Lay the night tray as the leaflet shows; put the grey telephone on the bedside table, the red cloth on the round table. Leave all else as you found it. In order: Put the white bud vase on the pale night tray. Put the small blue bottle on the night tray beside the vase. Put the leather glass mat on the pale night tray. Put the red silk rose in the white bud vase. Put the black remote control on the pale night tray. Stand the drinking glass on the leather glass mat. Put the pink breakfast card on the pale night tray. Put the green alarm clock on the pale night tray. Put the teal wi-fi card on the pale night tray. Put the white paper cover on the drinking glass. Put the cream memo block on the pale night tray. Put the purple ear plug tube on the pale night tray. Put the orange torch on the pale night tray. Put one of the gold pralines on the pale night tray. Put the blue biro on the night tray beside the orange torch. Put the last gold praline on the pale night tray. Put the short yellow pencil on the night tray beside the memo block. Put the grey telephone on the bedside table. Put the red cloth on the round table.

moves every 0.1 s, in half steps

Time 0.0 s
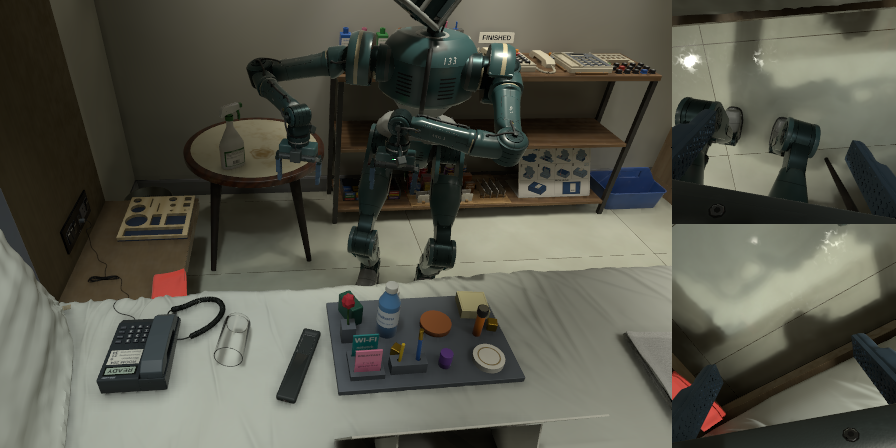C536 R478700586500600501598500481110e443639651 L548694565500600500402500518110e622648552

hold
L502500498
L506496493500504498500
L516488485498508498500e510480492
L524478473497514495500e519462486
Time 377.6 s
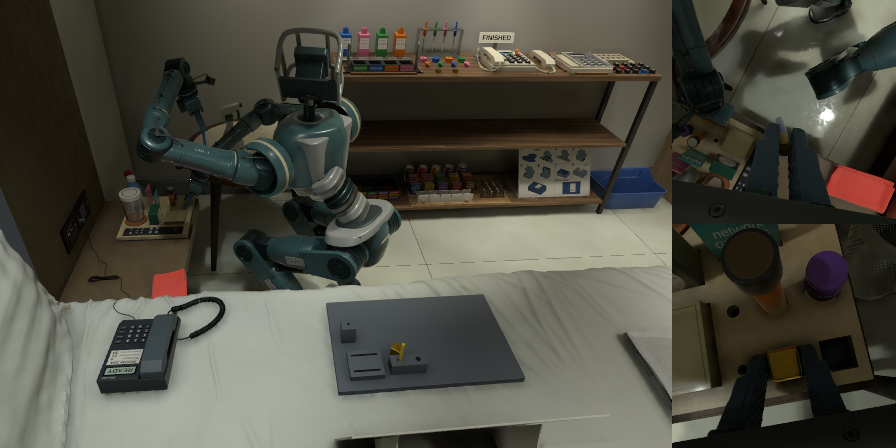C536 R360780664454588495488500599030e439696707 L394683635524597510538500408009e379659561

R500498500
R504494501
R508484502
R512470503
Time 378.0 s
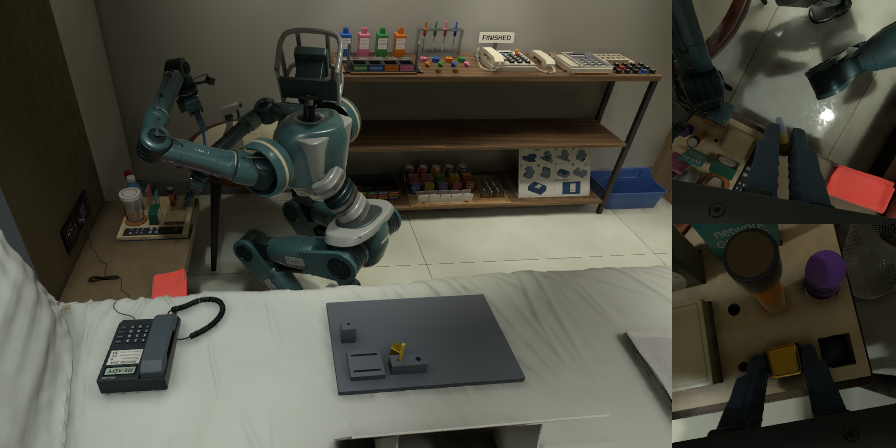C536 R361778664454588495488500599030e439695708 L394683635524597510538500408009e379659561

R516450501
R518432504e511448525
R515416505e513436523
R513406507
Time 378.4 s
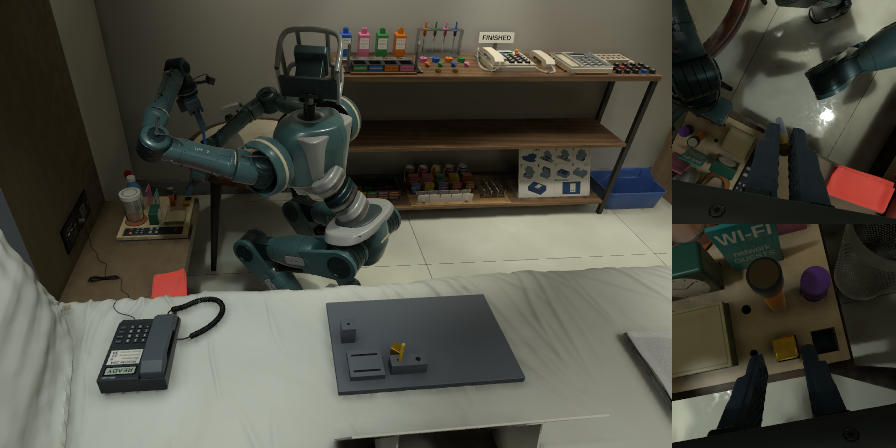C536 R364764665453588495488500599030e441684713 L394682635524597510538500408009e379659560

R511400505
R509396506
R511396506
R511398506e524442513
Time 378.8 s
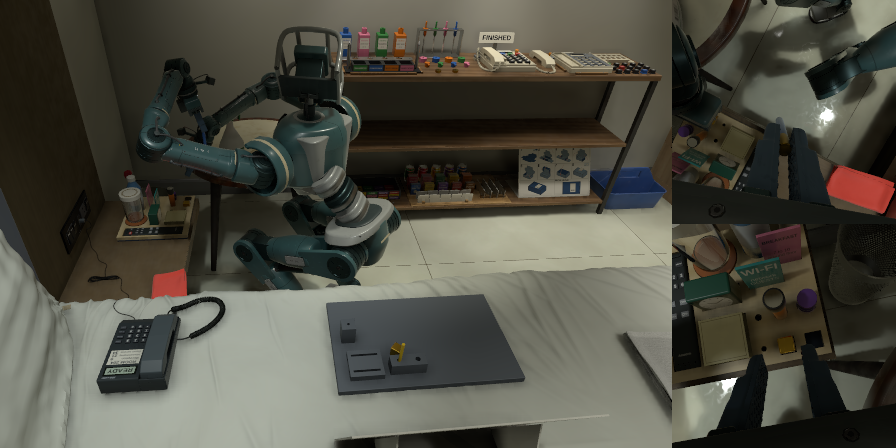C536 R366742666453588495488500599030e446672717 L394683635524597510538500408009e379659560

R509396506e525442509
R509396506e523450507
R511396506e523452505
R511396505500502498500e522452501
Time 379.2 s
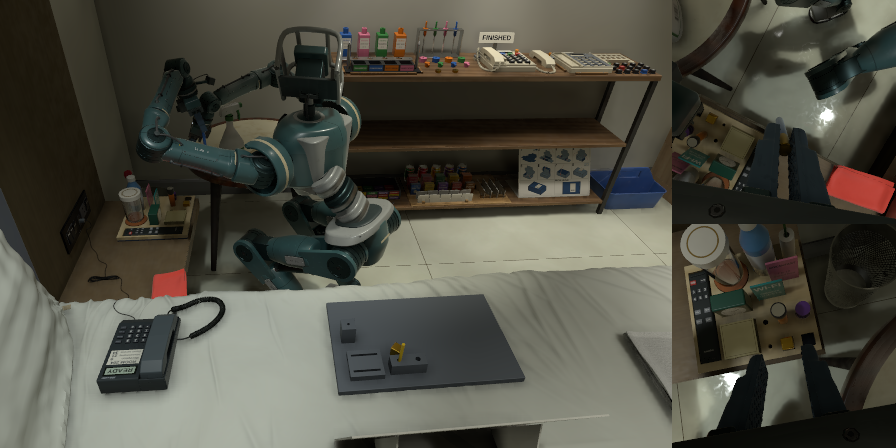C536 R369720668454588495488500599030e451661719 L394683635524597510538500408009e379659560

R509396506498506498500e520454494
R511398506499508496500e517454487
R514402509499510494500
R516404510502514492500
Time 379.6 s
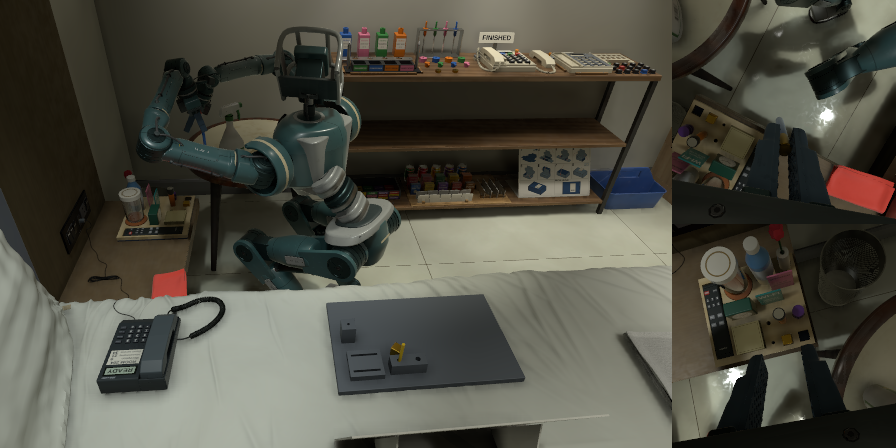C536 R371698670456590497494501600030e455651717 L394683635524597510539500408009e379659560

R527420518500516492500
R543440528499514494500
R560462542499514494500e547472529
R575484549500514492500e558478542
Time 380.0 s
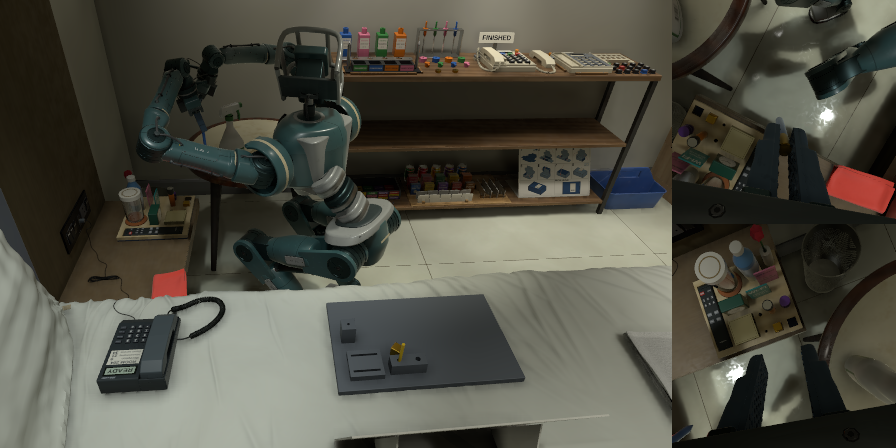C536 R380684675460592501504500600030e461644719 L394683635524597510538500408009e379659560

R584498555500516492500e566490551
R588504558498514491500e570498554
R590504557498514491500e572502553
R591504559500514492500e575506549
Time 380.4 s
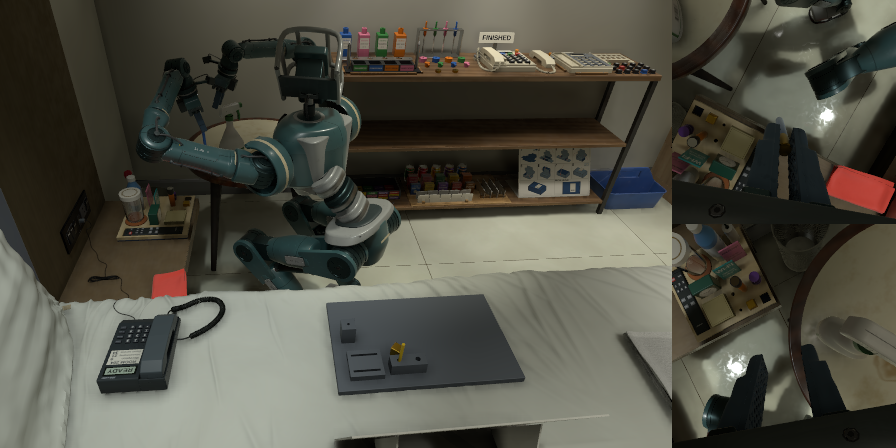C536 R396684686465594504514501599030e476643730 L394683635524597510538500408009e379659560

R590504559500514492500e576510543
R590504559498516491500e579512540
R586502556498514491500e576516535
R581502553500512492500e571518530
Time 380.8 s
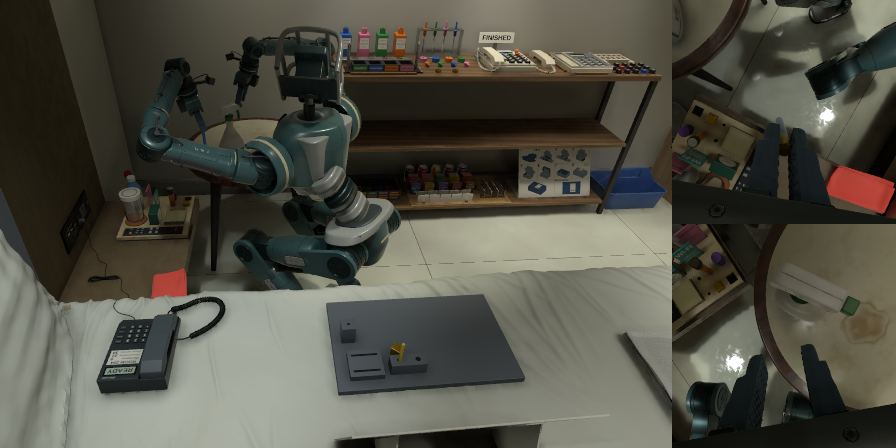C536 R417684700471596507526501597030e493646739 L394682635524597510538500408009e379659560

R564504543499510494500e557516521
R545502528499508496500
R525500516 L496506501
R511500506500502498500 L489516506500496500500
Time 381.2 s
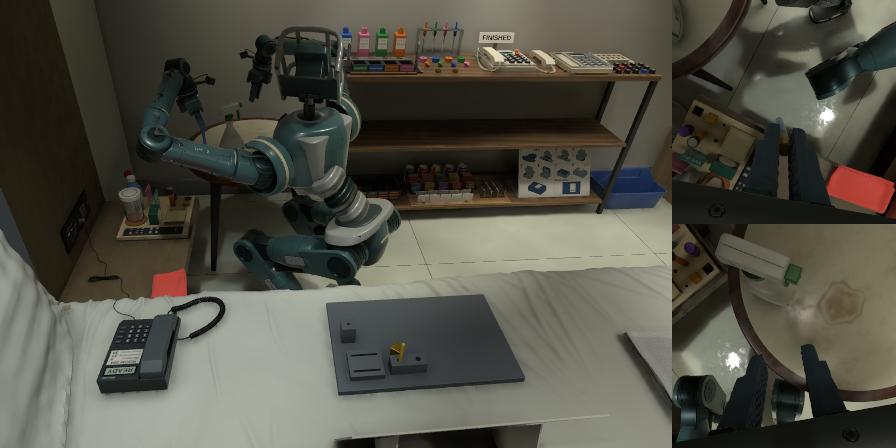C536 R427685706474596508531501595030e502649743 L394683635524597510538500408009e379659560

L475534511500492500500
L462552514500488500500
L451568520500486500500
L444578522500482500500
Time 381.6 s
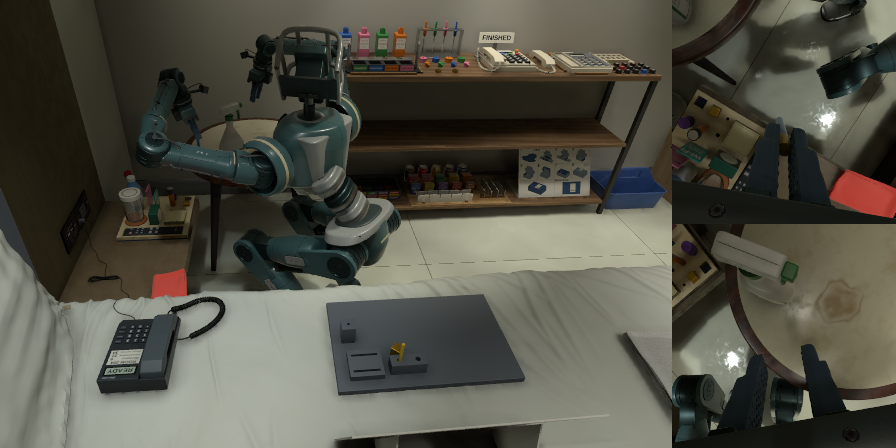C536 R428685707475597508531500595030e502649743 L387693638523597511546499411009e377664560

L439582526500482500500e491530504
L439582526502482500500e492526507
L439582526502482502500
L439582526500482502500
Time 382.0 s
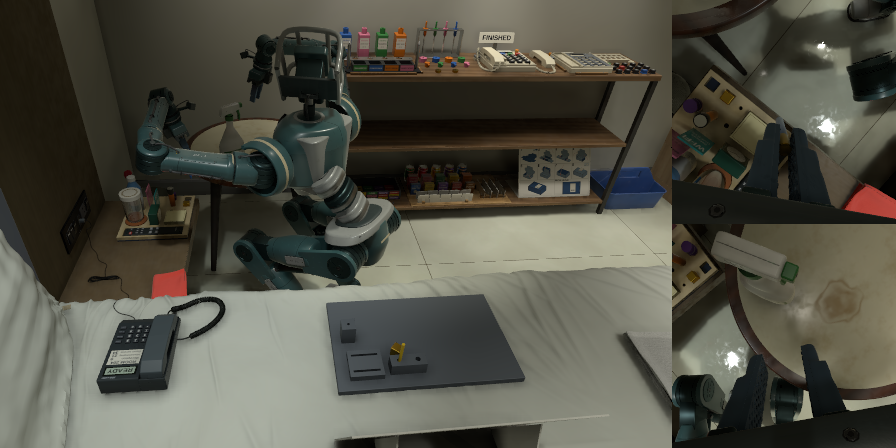C536 R428685707475597508531500595030e502649743 L373711643522597515557500418009e375671562

L439582526500482500500
L439584526500482500500
L439584526502480502500
L439582526502480502500e494526527
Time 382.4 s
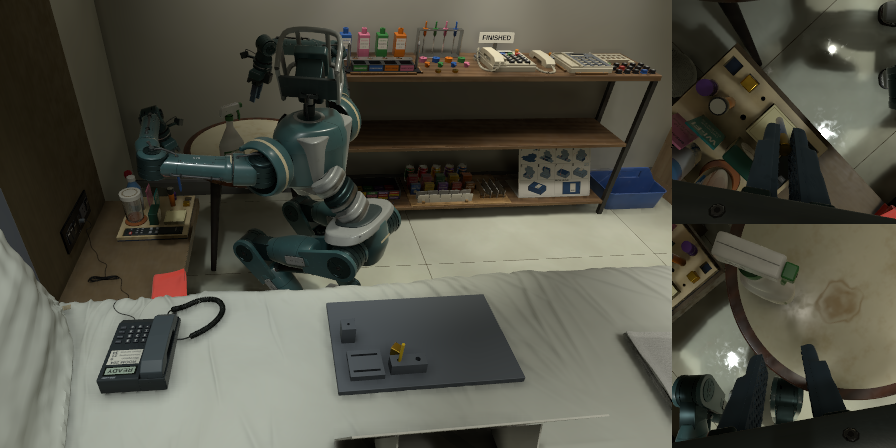C536 R428685707475597508531500595030e502649743 L360729648519597517568500427009e373679567

L441578524500482500500
L446570523500484500500
L457560517502486502500
L471542512502490502500
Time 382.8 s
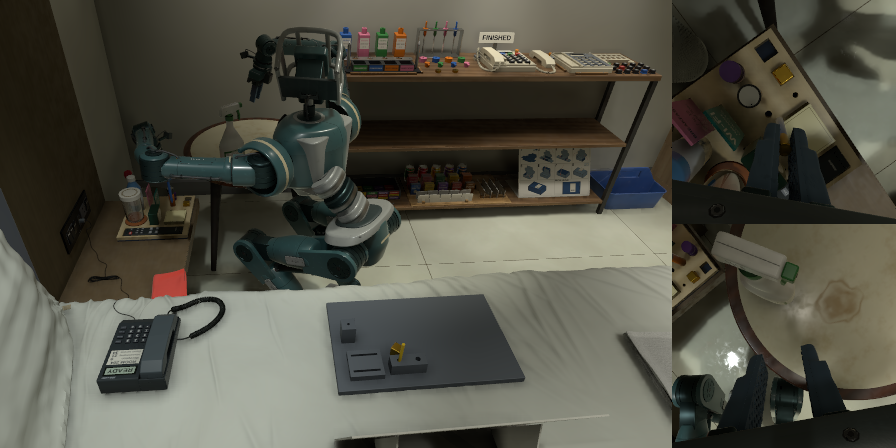C536 R428685707475597508531500595030e502649743 L350743652517597519576499434009e371685574

L482522508
L493508505500498500500
hold
hold
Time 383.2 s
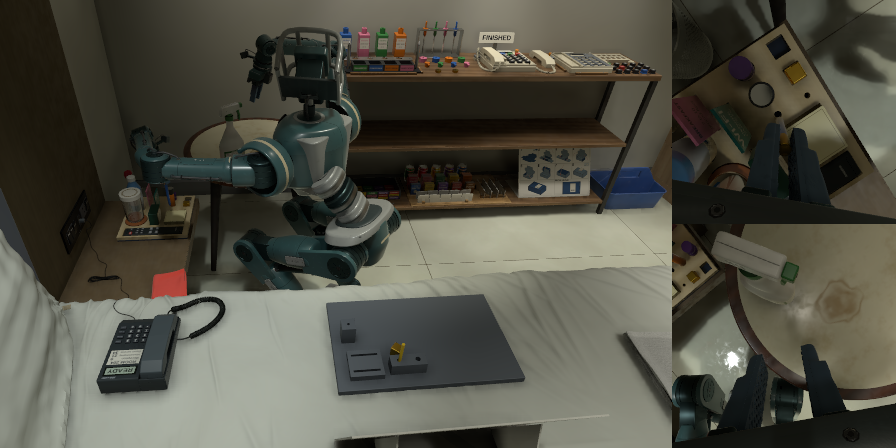C536 R428685707475597508531500595030e502649743 L347747653516597520578500437009e371687576

hold
hold
R500502500
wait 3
L500510502
